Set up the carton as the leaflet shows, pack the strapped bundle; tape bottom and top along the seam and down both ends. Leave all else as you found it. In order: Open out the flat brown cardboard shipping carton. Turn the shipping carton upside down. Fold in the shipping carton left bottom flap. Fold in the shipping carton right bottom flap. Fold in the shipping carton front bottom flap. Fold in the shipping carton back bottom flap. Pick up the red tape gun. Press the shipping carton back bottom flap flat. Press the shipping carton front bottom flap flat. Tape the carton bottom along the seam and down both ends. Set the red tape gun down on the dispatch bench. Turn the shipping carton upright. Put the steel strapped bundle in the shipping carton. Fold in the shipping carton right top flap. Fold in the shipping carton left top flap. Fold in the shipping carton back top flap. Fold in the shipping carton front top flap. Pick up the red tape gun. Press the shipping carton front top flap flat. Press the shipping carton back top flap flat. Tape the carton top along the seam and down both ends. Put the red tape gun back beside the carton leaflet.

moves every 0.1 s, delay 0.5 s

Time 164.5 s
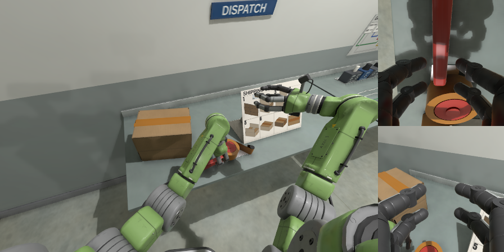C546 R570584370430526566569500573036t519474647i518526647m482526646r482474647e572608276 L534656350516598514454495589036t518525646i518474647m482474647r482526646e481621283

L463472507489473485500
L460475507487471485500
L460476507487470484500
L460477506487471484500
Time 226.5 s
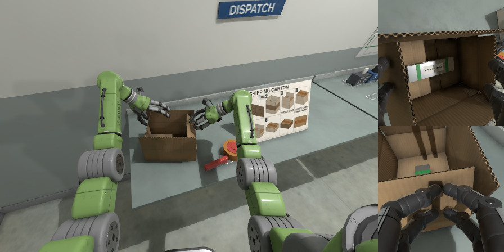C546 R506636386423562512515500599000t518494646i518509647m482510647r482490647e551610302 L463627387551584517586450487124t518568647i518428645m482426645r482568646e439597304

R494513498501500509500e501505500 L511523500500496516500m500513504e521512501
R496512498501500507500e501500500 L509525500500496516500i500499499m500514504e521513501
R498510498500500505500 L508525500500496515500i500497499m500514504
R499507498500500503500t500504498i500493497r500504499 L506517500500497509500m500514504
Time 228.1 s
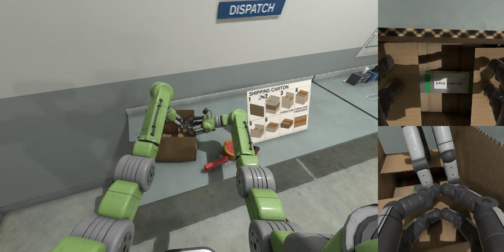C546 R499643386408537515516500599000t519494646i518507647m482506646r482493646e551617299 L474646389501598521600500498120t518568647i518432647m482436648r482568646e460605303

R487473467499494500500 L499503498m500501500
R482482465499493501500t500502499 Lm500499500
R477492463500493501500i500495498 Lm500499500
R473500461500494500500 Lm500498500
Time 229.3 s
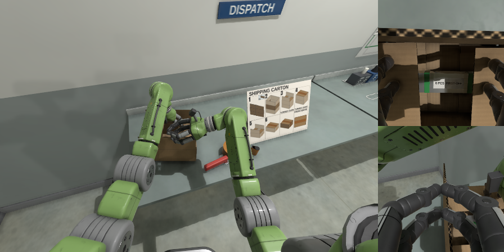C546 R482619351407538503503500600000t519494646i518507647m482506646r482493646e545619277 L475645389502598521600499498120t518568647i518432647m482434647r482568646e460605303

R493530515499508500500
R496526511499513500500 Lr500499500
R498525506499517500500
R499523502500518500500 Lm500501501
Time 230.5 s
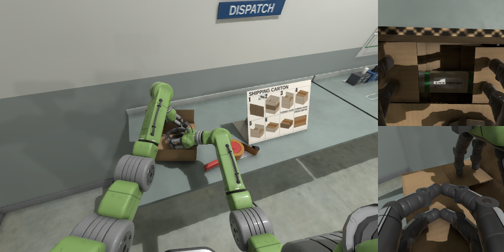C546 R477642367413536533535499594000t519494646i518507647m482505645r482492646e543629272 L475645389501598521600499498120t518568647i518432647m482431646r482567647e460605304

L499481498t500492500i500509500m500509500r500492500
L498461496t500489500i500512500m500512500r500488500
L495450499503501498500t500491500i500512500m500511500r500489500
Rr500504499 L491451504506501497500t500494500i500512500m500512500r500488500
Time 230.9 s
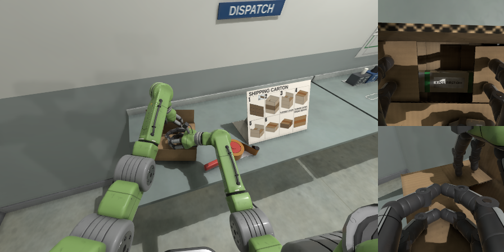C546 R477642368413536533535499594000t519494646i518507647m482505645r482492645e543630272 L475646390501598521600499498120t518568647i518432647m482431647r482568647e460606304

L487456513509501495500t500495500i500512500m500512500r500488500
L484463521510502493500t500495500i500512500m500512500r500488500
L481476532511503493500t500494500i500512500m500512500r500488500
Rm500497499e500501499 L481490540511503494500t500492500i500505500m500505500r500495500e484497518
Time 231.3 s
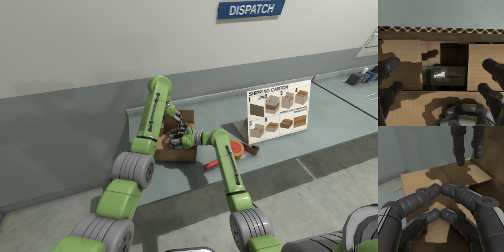C546 R477642368413536533535499594000t519494646i518507647m482505645r482492645e543630271 L474635389502598522600498498100t518558647i518442647m482441647r482558647e460602304

Re500500499 L482503541510502495500t500491500i500505500m500505500r500495500e485501517
L484512537508502496500t500491500m500504500r500497500
L487528524506501497500t500502500i500502500m500502500r500498500
Ri500497498 L490538510t500495499i500512498m500513498r500487498
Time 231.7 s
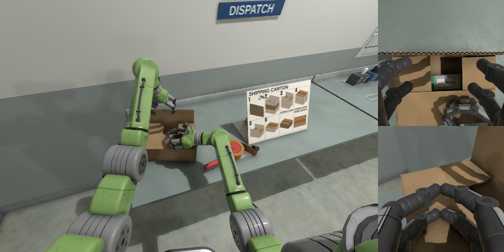C546 R477642368413536533535499594000t519494646i518507647m482505645r482492645e543630271 L470619394510594532600492495082t518552647i518455647m482453647r482546647e456595306

L494530489t500497500i500501500m500501500r500499500
L498511472t500495500i500498500r500501500
L500507464t500497500
L501511464m500497500r500504500
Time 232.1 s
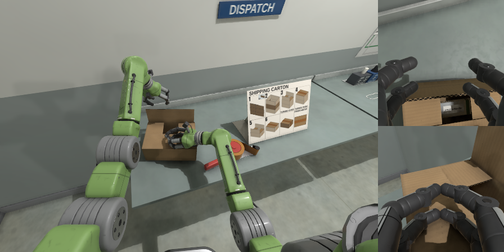C546 R477641368413536533535499594000t519494646i518507647m482505645r482492645e543628271 L462618412519588544598484489063t518541647i518462647m482462647r482538647e450592313

L501519467t500499500m500498500
L500524472m500498500r500504500
R501513499499501498500r500505500 L500525479m500498500
L500522486r500500501
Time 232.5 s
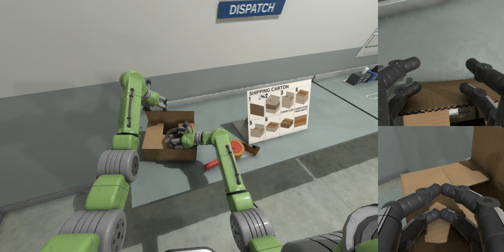C546 R477641367413536533535499594000t519494646i518507646m482505645r482492645e543628271 L460628408520586546598484489057t518539647i518466646m482466646r482534646e448602307

Rr500505499 L500518492r500499500
L499515497
Ri500496499 L499512499
L500510500
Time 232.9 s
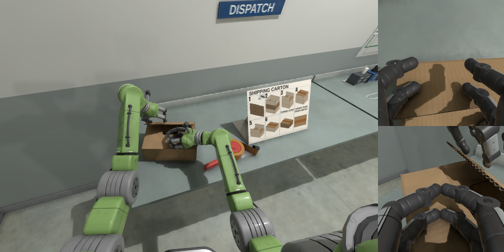C546 R477641367413536533535499594000t519494646i518507646m482505645r482491645e543628271 L460635394520586547598484488058t518537647i518463646m482463647r482538646e448613296

L500508500
Rm500497499
Ri500496498
Lm500497501
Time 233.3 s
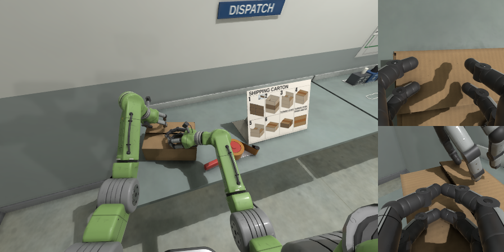C546 R477641368413536534536499593000t519494646i518507646m482505645r482492646e543628271 L460640391519586547598484489058t518537647i518463646m482464646r482537647e448618293

R501509498t500501499i500497498r500504499 L500501501
R500491494t500490501i500508501m500508502r500493501 L499483504499500500500e499492508
R500469489499500499500t500472503i500529503m500529504r500473503e500494495 L499464506500502501500e499482515
R503451486t500462501i500542501m500538501r500460501e501492495 L504456504501509504500m500497501e500478517
R508450486500501500500t500469499i500535499m500537499r500466499 L511459497502516507500m500498501
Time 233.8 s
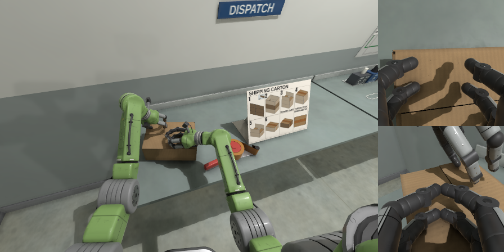C546 R477641368413536534536499593000t519494646i518507646m482505645r482492646e543628271 L460641391519586547598484489058t518537647i518463646m482464646r482537646e448618292

R523459489501503501500t500482498m500527497r500480498 L519465492504524511500m500501500
R538470492501505501500i500507499m500511499 L525471490504530514500
R548476495501507501500t500498500m500502500r500498500 L527474490504533515500m500502499
R552479497501507502500 L528476490505533515500
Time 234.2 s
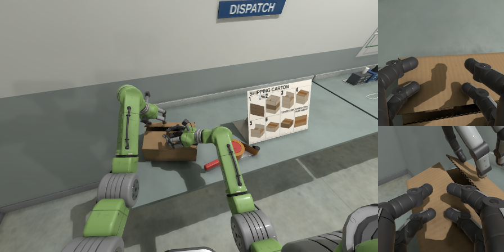C546 R477636365414537534536500593017t519483647i518515648m482513647r482485647e543627268 L460634392519587546598485488058t518537647i518463646m482463647r482537646e448615294

R552480497501507502500 L527480489505532514500
R552479497501507501500 L526481488505533514500
R551479497501507501500t500501500i500499500m500499500 L525482487505533514500
R551479497501507502500 L525484488505533514500
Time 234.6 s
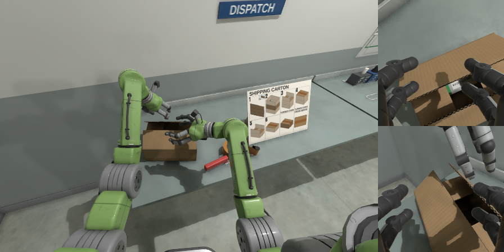C546 R488618360415536539542499591082t519451646i518549647m482551646r482452646e546625265 L468618389521588543587504451058t518537647i518463646m482462647r482537646e451608298

R552479496501507502500 L525486488505532514500
R552479497501507501500 L525489487505532513500
R551479497501507501500e513497508 L525492487505533513500e512490496
R551479497501508501500e515500510 L524495487505533513500e511490494
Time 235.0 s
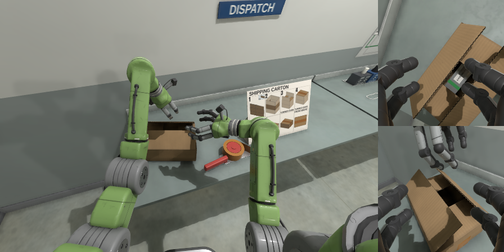C546 R510609359419533549551499586083t519451647i518549647m482549647r482452647e549623260 L479610384522589540551524417058t518537647i518463646m482463646r482537646e456603299

R552479497501508501500e510501506 L524497486505533512500e511491492
R552479496501507501500 L524499486506533512500
R551479496501507502500 L523502485506533512500
R551479497501508502500 L523506485506534512500
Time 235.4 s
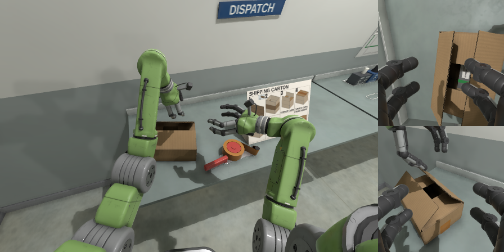C546 R532601358424531557560499580081t519452647i518549647m482548647r482452647e553620260 L490604379522590537501537407058t518537647i518463646m482463646r482537646e462599300

R551479497501508501500e524492510 L523509486505534512500
R547480497501507501500 L523512486505533512500
R529487498 L523514486506533511500
R510494498501502500500 L522515485506533511500
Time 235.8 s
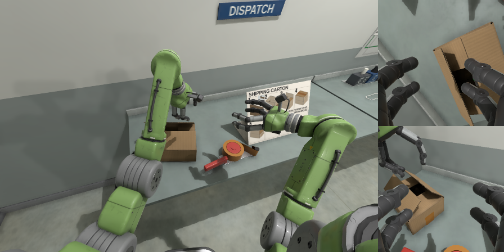C546 R554593357430528566568499573081t519452647i518549647m482548647r482452647e560620263 L501605374522591534451540423058t518537647i518463646m482463646r482537646e467597297

L521519484506534511500
L521522483506534511500
L521525484506533511500
L522526484506534511500
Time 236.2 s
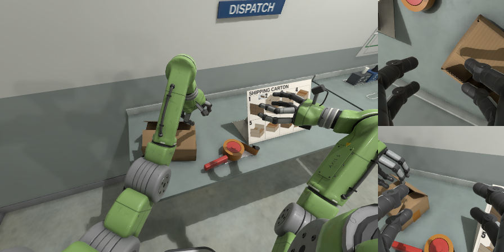C546 R574583356436526573575500566081t519452647i518549647m482548647r482452647e569614267 L511608368522593531414533460058t518537647i518463646m482463646r482537646e472599295

L522527484505534510500
L521529484505534510500
L520531483506534510500
L520532483506534510500
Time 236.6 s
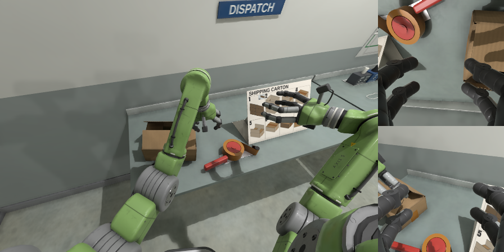C546 R575583356437526573576500565081t519452647i518549647m482548647r482452647e571614267 L520617361521593528402519510058t518537647i518463646m482463646r482537646e477606292

L520533483506534510500
L519530484506532509500
L512518490504520505500
L504506496501508502500
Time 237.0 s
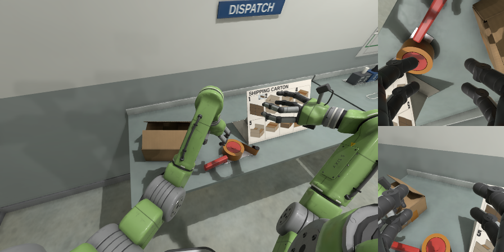C546 R575583356437525573576500565081t519452647i518549647m482548647r482452647e570614267 L528627356521594526415504552058t518537647i518463646m482463646r482537646e481615288

Le496490495
Le495490495
Le495491495
Le495491495
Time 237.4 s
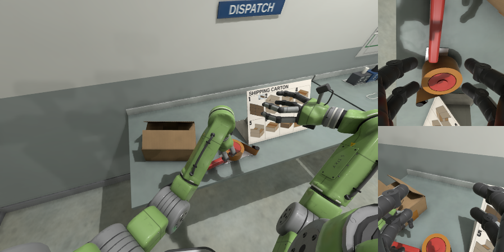C546 R575583356437525573576500565081t519452647i518549647m482548647r482452647e570614267 L538642348519595524453487587058t518537647i518463646m482463646r482537646e484624283

R499499499 L498500499
R497499499 L497500500
Le495491495
Le495490495
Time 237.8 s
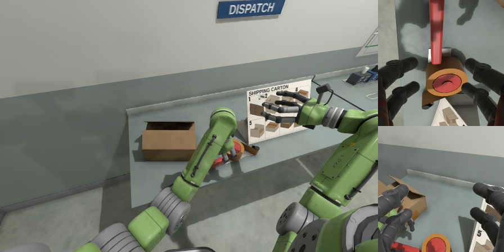C546 R575583356437526573576500565081t519452647i518549647m482548647r482452647e571614267 L538643348519595524456487589058t518537647i518463646m482463646r482537646e485624283

L498499499
Le495491495
hold
R499499499
L500501499t500497500i500503500m500503500r500497500
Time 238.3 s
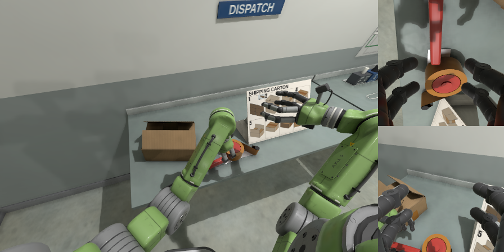C546 R575583356437525573576500565081t519452647i518549647m482548647r482452647e570614267 L538643348519595524456487589058t518537647i518463646m482463646r482537646e484624283

L501509500496500503500t500495500i500505500m500505500r500495500
L503519502491500507500t500495500
L504523503489500508500t500495500i500505500m500505500r500495500
L504524502489500508500t500495500i500505500m500505500r500495500
L504524502489500508500t500495500i500505500m500505500r500495500
L503523501490500508500t500494500i500505500m500505500r500495500
